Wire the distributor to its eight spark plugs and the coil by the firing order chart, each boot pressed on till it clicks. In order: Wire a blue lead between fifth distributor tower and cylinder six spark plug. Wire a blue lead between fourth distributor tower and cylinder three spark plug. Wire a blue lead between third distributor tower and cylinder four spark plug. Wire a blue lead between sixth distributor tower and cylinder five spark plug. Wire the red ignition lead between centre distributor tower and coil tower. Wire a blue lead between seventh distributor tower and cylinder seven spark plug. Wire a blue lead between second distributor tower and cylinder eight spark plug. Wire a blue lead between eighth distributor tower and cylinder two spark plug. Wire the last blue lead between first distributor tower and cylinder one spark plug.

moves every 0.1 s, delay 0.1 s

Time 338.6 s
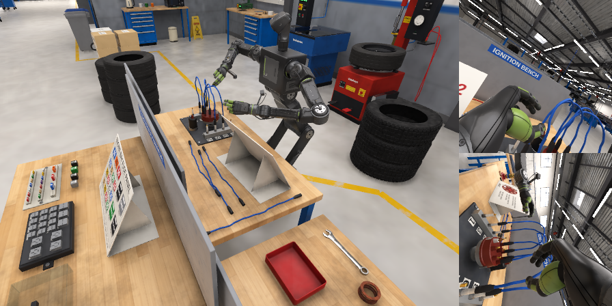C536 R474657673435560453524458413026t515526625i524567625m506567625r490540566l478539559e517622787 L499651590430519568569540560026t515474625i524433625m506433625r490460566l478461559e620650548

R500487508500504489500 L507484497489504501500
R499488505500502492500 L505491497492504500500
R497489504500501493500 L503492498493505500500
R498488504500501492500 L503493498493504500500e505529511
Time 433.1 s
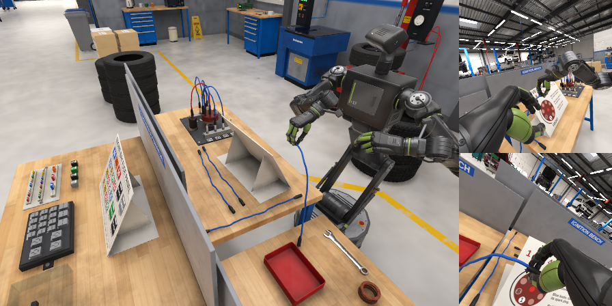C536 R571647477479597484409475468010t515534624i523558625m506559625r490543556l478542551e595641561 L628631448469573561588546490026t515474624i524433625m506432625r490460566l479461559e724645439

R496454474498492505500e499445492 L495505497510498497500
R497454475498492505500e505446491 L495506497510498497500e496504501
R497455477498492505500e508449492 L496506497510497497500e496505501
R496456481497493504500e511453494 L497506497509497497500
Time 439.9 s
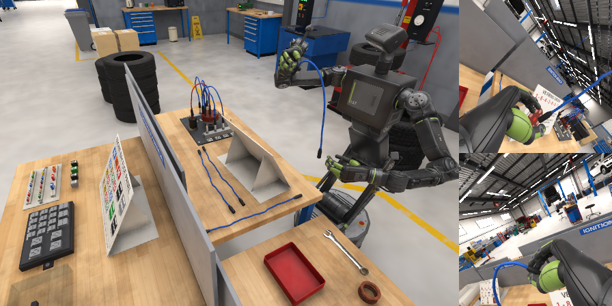C536 R565578503518534408405480474010t515534624i524557625m506559625r490543556l478542551e577623605 L605647450458507590591501542029t515475624i524431625m506431625r490460566l479461559e715659445

L485499521
L491500518
L494500516499500500500
L496500512
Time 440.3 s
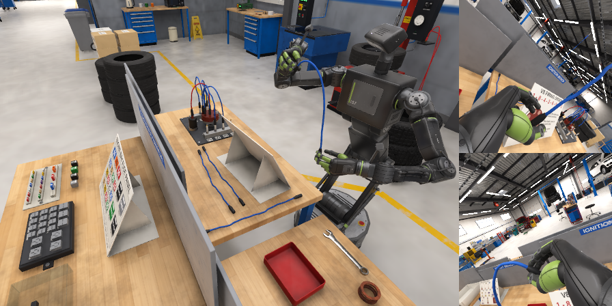C536 R565578503518534408405480474010t515534624i524557625m506559625r490543556l478542551e577623605 L596647458456512589590501544030t515476624i524431625m506430625r490460566l479461559e711660446

L498500508
L499500504
hold
hold
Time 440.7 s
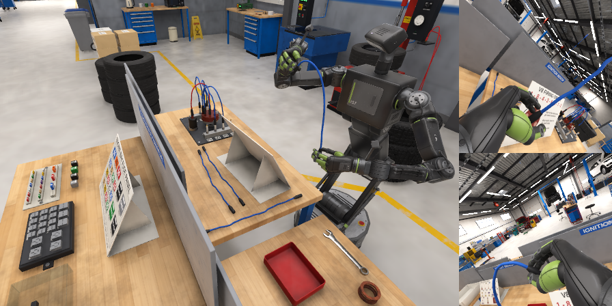C536 R565578503518534408405480474010t515534624i524557625m506559625r490543556l478542551e577623605 L594648462457513589590502544030t515476624i524431625m506430625r490460566l479461559e710660446

hold
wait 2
L502498500
hold
hold
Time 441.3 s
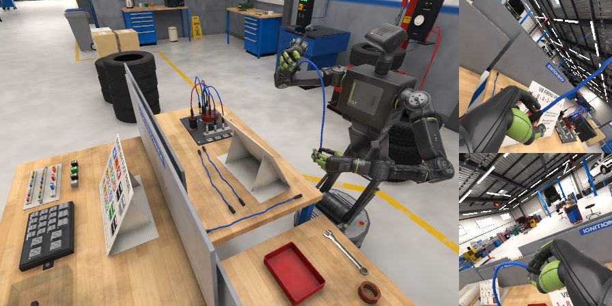C536 R565578503518534408405480474010t515534624i524557625m506559625r490543556l478542551e577623605 L594648462457513589590501544030t515476624i524431625m506430625r490460566l479461559e710660446

hold
L502497498t500495500i500504500m500505500
L503495496
L503495496i500505500m500505500
L502497498t500496500i500505500m500505500
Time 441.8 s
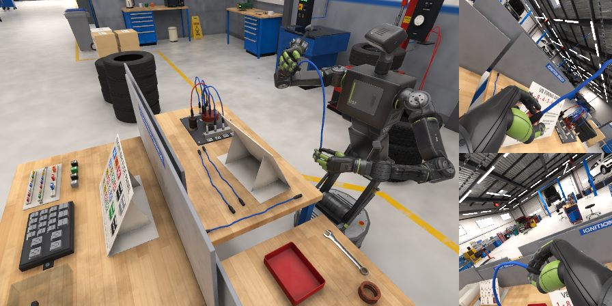C536 R565578503518534408405480474010t515534624i524557625m506559625r490543556l478542551e577623605 L595647461456513589590502544023t515472624i524434625m506434625r490460566l479461559e710660446

Li500505500m500505500
Lt500497500i500505500m500505500
Lt500497500i500505500m500505500
Lt499501500i500505500m501500500
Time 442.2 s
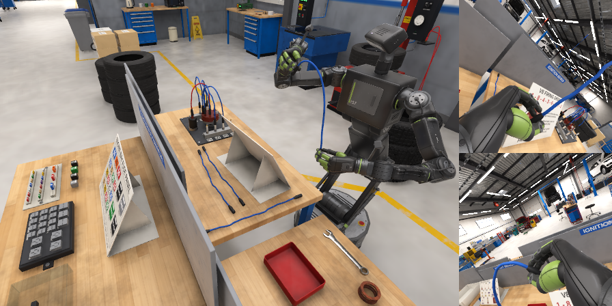C536 R565578503518534408405480474010t515534624i524557625m506559625r490543556l478542551e577623605 L595646460456513589590501544014t516469624i524440625m506440625r490460566l479461559e710659445

Li500505500
Li500506500
Lt501495499i499501499m500503499
Lt501489497i499502498m499505498r500500498l500500498
